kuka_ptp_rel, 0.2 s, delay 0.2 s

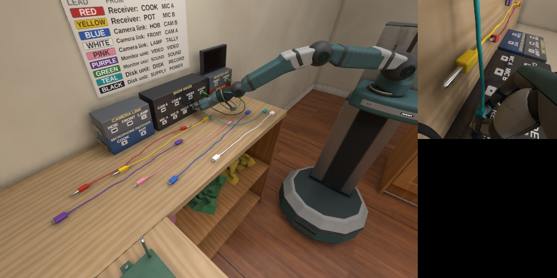R joints 51 76 48 -10 -69, 578 -686 41, -3 -86 -51, 100 -5 2, 2, tips 16 36 124, 15 61 125, 7 45 64. Torso joints 650. Base. Camera 1203 -25 540, -58 -53 -62, -68 74 0

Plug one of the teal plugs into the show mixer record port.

PTP_REL {A1 -0.01, A2 -0.08, A3 0.13, A4 -0.07, A5 0.00}
GRIP(11.3)
SET_thumb({thumb_x 0.1, thumb_y -7.2, thumb_z 0.4})
SET_index({index_x 0.0, index_y 6.5, index_z 0.3})
SET_middle({middle_x 0.0, middle_y 0.0, middle_z 1.0})
